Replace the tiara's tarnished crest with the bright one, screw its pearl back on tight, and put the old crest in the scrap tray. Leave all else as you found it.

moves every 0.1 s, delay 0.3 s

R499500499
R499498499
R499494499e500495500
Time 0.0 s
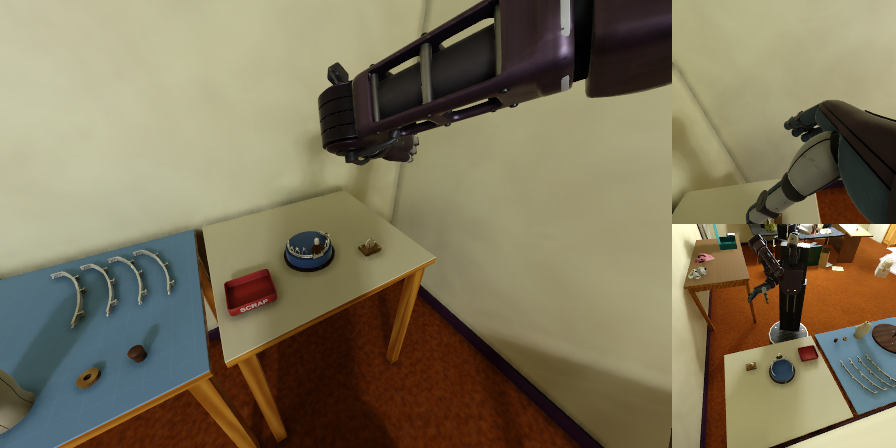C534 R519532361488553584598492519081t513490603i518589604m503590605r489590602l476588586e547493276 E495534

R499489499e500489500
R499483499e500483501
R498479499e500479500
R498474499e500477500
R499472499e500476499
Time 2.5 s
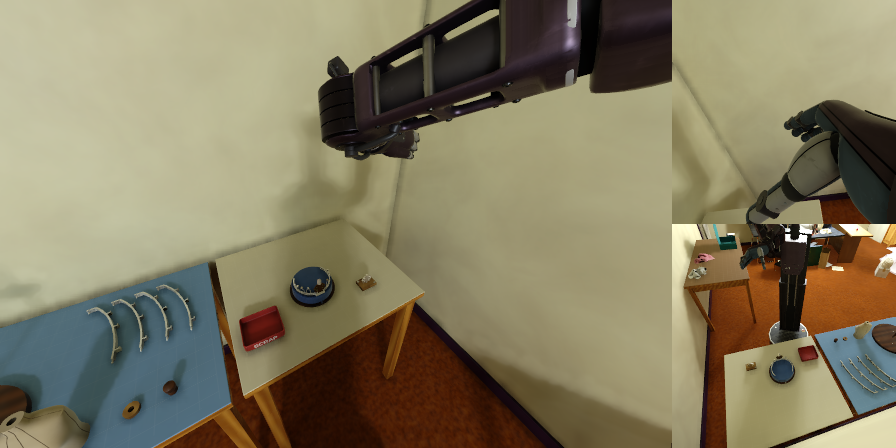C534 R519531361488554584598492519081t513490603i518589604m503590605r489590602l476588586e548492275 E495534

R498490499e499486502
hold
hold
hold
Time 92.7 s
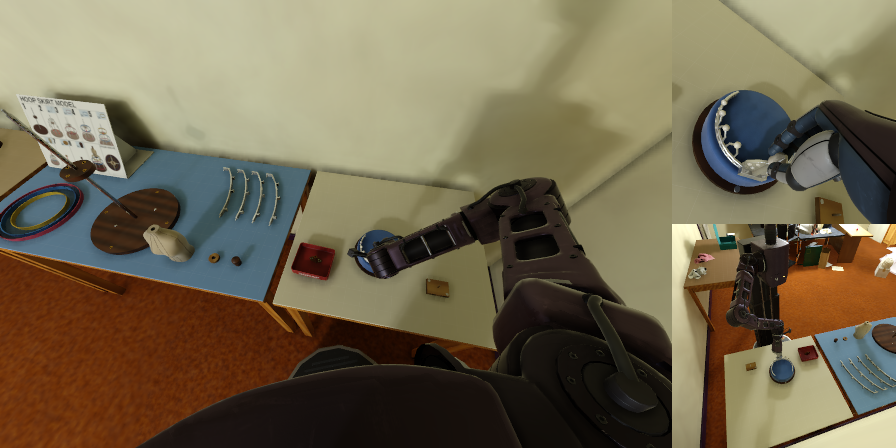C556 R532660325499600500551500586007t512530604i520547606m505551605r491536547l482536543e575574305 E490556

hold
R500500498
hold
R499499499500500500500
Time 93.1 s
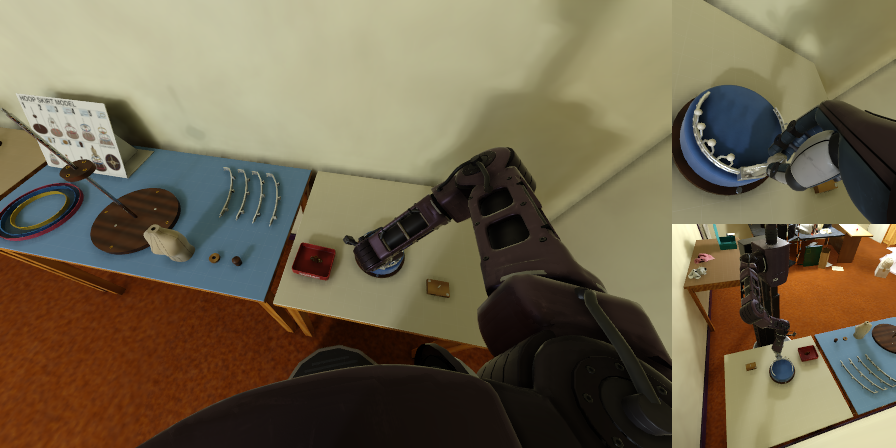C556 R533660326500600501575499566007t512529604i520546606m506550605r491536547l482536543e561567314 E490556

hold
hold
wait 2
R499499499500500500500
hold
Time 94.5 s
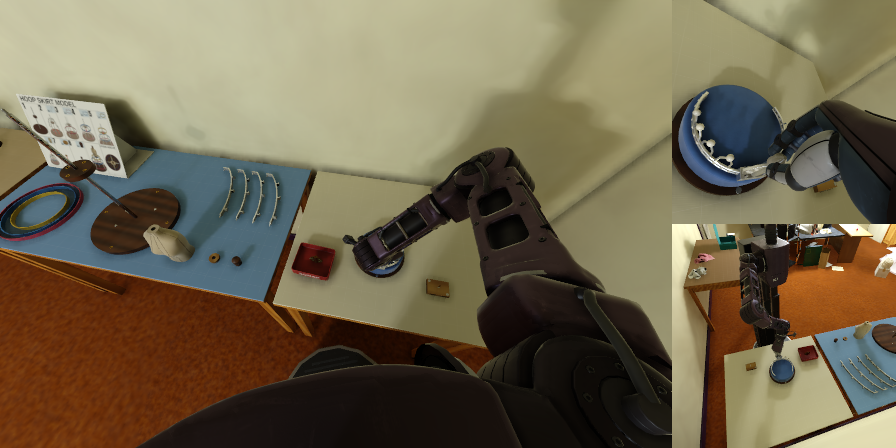C556 R533660326500600501575499566008t513528605i521547606m506550605r491536547l482536543e561568314 E490556

R499500499500450501500t500498500m499502500r500498505l500499503e551507472
R499499500500444501500i499501500r500499503l501498505e556504465
R500499500501441500500t500501500r500499506l501499503e554501461
R500498500502439500500l500500502e543497465
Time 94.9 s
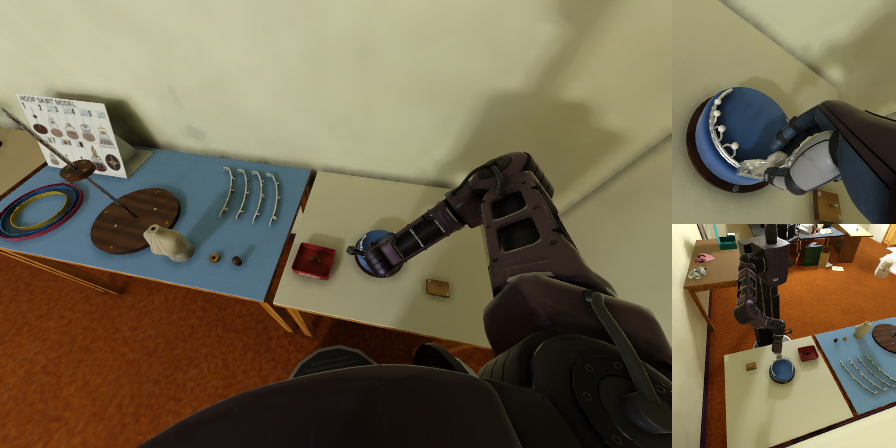C556 R533660325500600500554500584017t513524605i521553606m506555605r491536547l481535543e569568311 E490556

R500498500502439500500r500500504l500500501
R499498500501440501500l500500501
R499499500500440500500
R499499500500441500500l500500501
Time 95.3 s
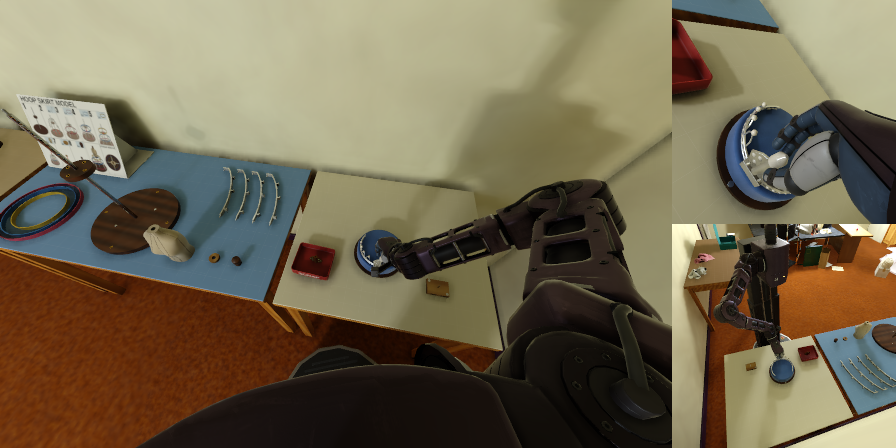C556 R533660325500600499474501597020t513523605i520556606m505556605r491534553l482534548e587569298 E490556

R499499500500440500500
R500499500500440500500e484501514
R500499500500440500500e484512511
R500500499499441499500e482519509
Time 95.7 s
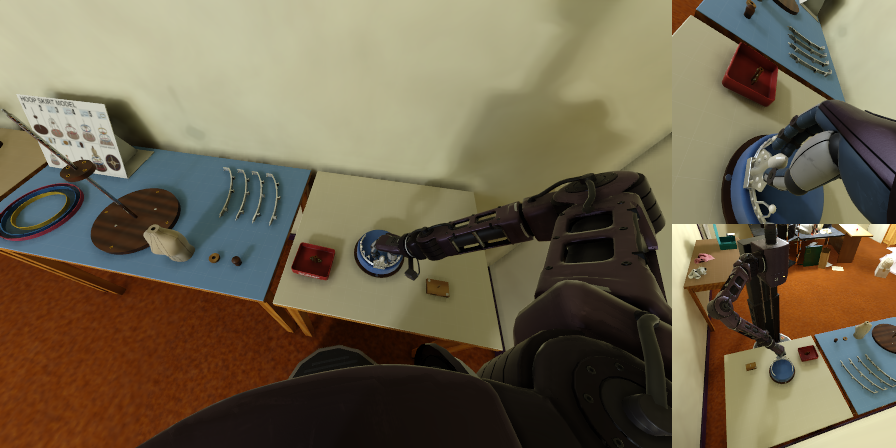C556 R533660325500600501413500549020t513523605i520555606m505555605r491534555l482534549e589563298 E490556

R500500499499442499500
R500500498499442499500
R499499498500442499500
R498499498500440499500
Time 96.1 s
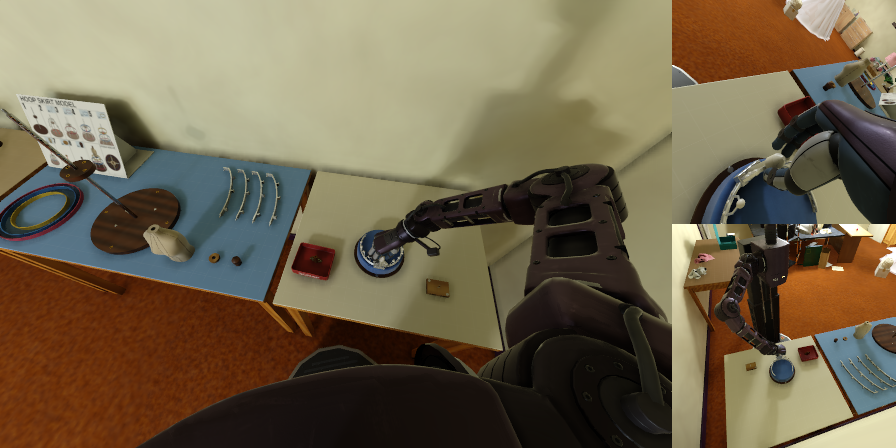C556 R533660326499600501404500472020t513523605i520555606m505555605r491534555l481534549e583566303 E490556

R499499499500441499500
R499499499499441499500
R499499499500441499500e464496514
R498499499500441500500
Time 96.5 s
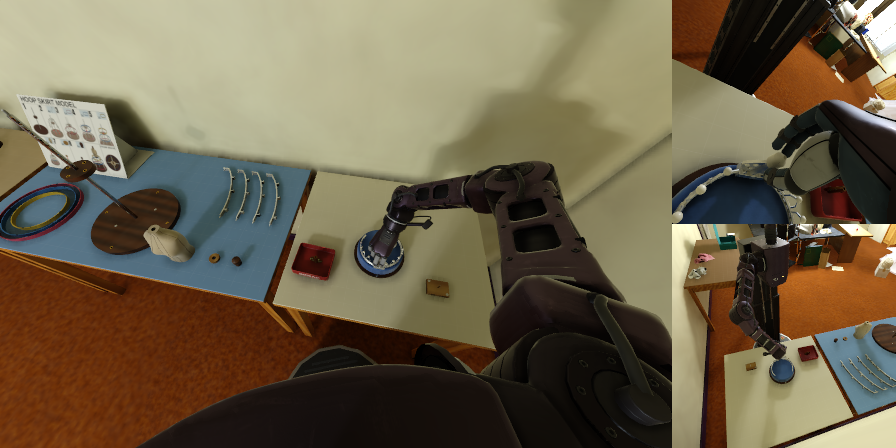C556 R533660325500600501452501412020t513523605i520555606m505555605r491534555l481534549e569570310 E490556

R499499498500442499500
R499499498500441499500
R499499498500441499500e477486507
R499499499500441500500
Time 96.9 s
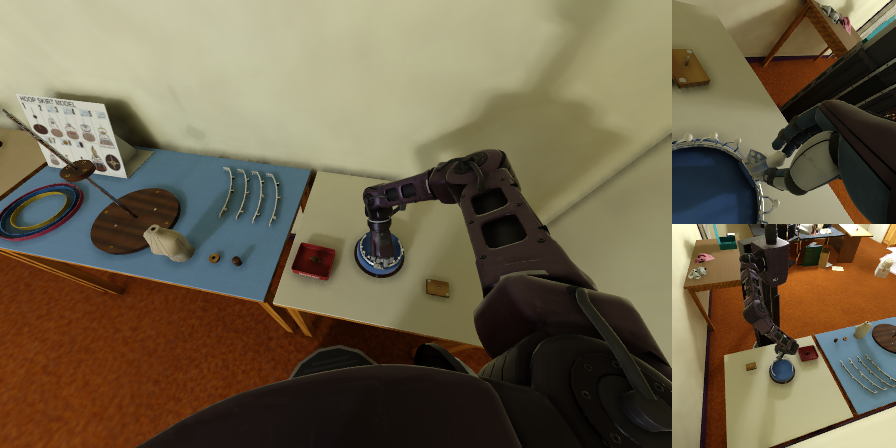C556 R533660326500600501529501404020t513523605i520555606m505555605r491534555l481534549e556568315 E490556

R499499499500442500500
R499500499500443499500
R499499499500450499500e498494501
R499499499501460500500
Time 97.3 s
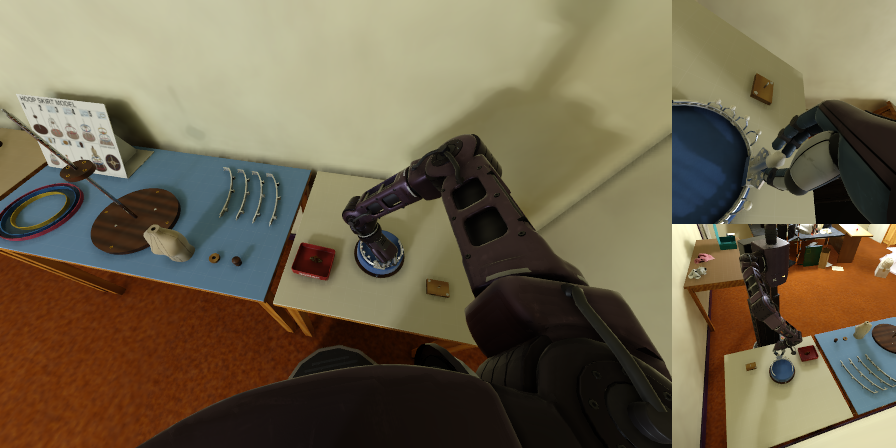C556 R533660326500600500588500453020t513523605i520555606m505555605r491534555l481534549e547564318 E490556

R500500499501476500500e508501499
hold
R499500499500499500500
hold
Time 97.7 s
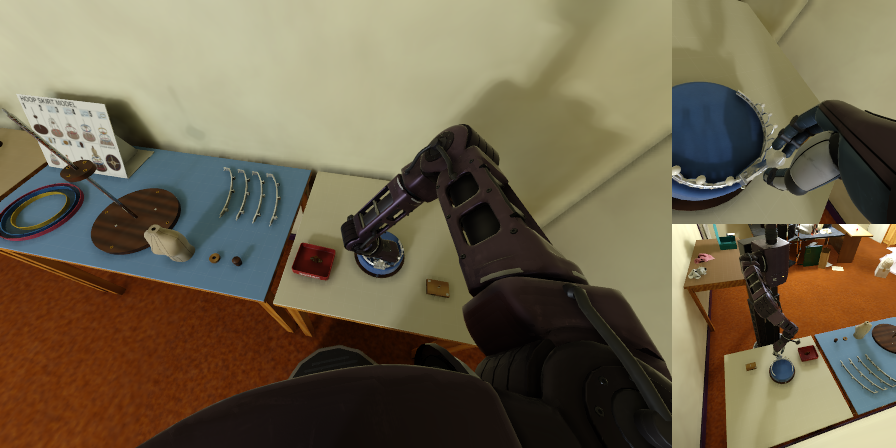C556 R533660325500600500598500519020t513523605i520555606m505555605r491534555l481534549e545561319 E490556

hold
Rt500506500i500494500m500495500l501499501
hold
Ri500494500m500495500
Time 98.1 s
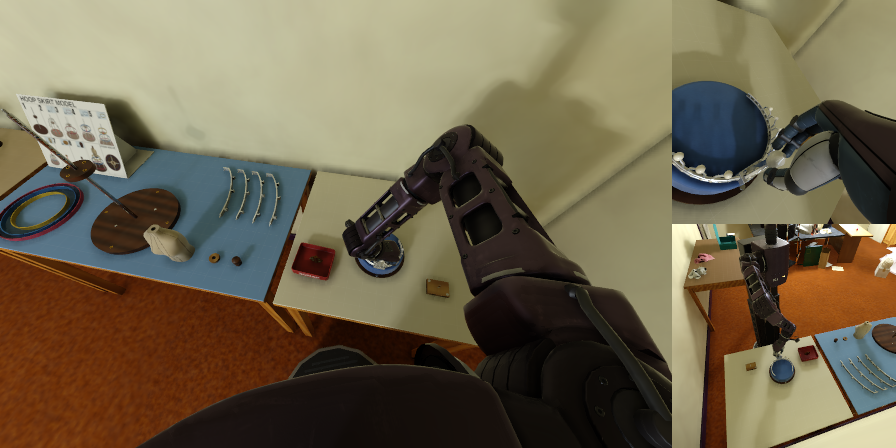C556 R533660325500600500596500528020t513523605i520555606m505555605r491534555l481534549e546561319 E490556

Rt500506500i500493500m500495500
Rt500500499i500499499m500495500
Rt500503499i500497499m500499500
Rt500508497i499495498m500498498r500500499l500500499
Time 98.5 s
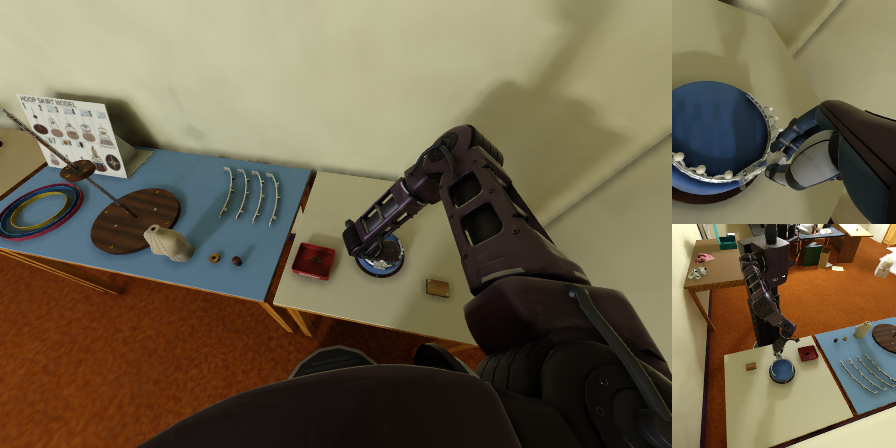C556 R533660325500600500596500527011t513527605i520551606m505551605r491534556l482533550e546561319 E490556

Rt501514496i499492498m500496497r500500497l500500498
R499499499500507500500m500495497l501500498
R499498500500520500500i498493497l501500498
R500498500500536500500i498493497r500500498l501500498
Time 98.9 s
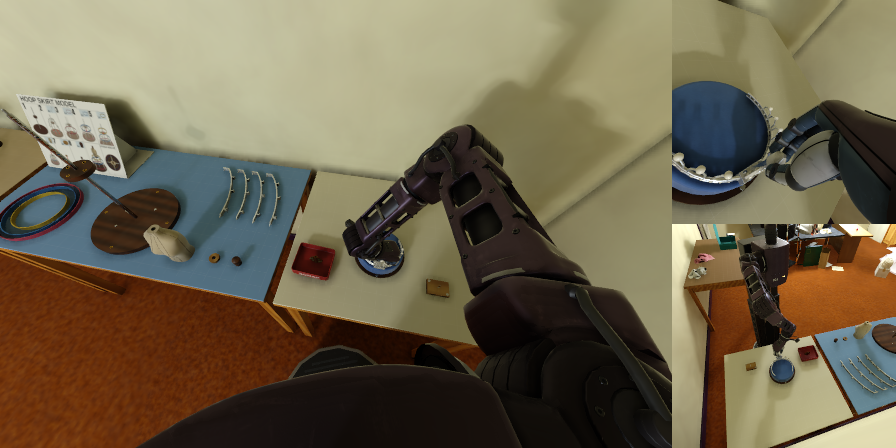C556 R533660325500600500596500527009t513528605i520549606m505550605r492534555l482533550e546561319 E490556

R500499500500550500500r500500498
R500499499500558500500t503514495i498492497m499493497r500500498l500500498
R499499499500561500500r500500498l500500498
R499499499500561500500r500500498
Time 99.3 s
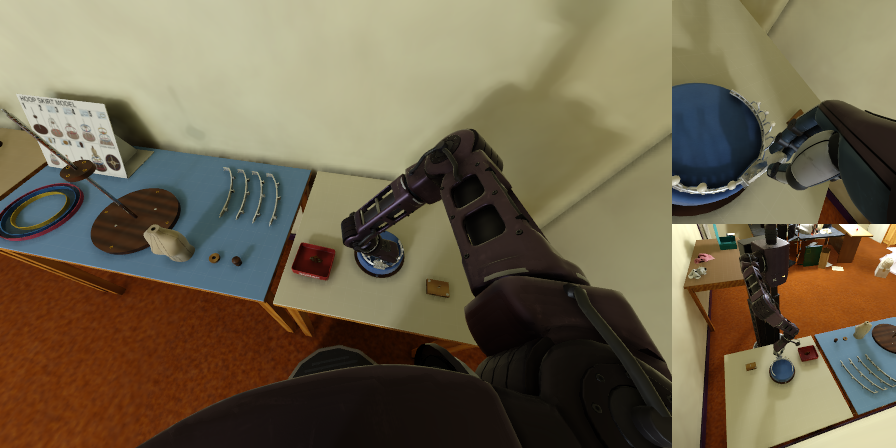C556 R533660326500600500600500495008t512529605i520548606m506550605r492534552l483533547e547563318 E490556

R499499498500561500500r500500498l500500498
R499498498500561500500
R499498498500561500500e526505491
R499499498500561501500t503514495r500501499l500501499
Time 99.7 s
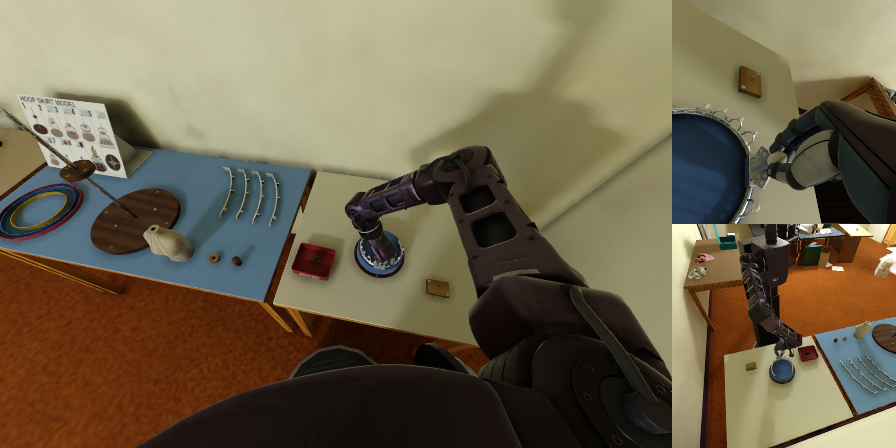C556 R533660326500600500572500431007t512529604i520549606m505549605r492534550l482533545e552568316 E490556

R499499498500560501500
R499498498500561500500
R499498498500561500500
R499499498500561500500t502515495m500496498r500501499l500501499
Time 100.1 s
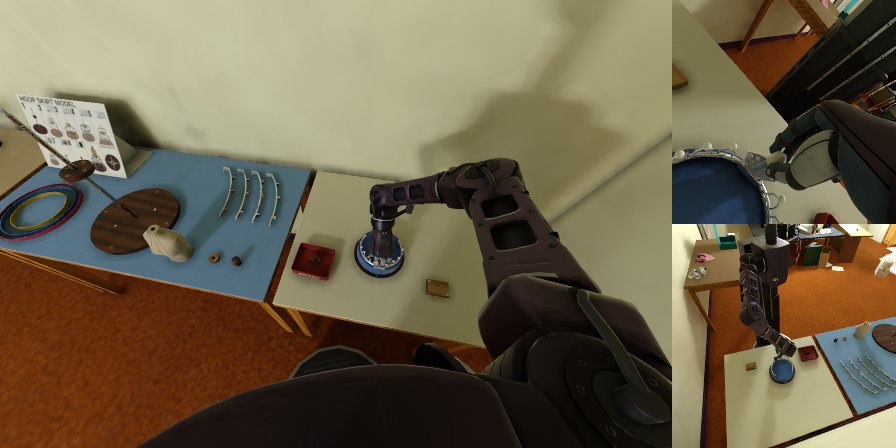C556 R533660325500600500489500401007t513529605i520549606m505548605r492534549l482533544e561571313 E490556

R499499498500561501500e540492476
R499499498501561501500
R498498499501561500500
R498498499500561500500
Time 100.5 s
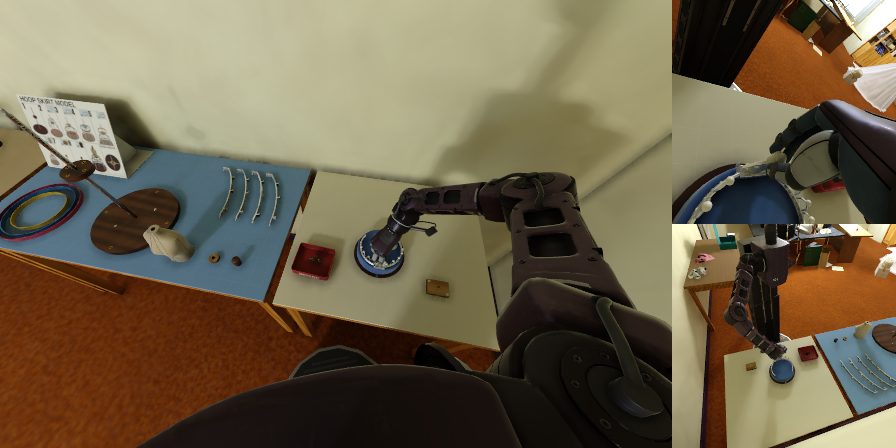C556 R533660326501600500419500441007t513529605i520549606m505548605r492535548l482534543e577571305 E490556

R496498499500561501500
R496498499500562502500e494480510
R497498500501562501500e494493507
R498498500500561499500i499495498r499501499e502513495
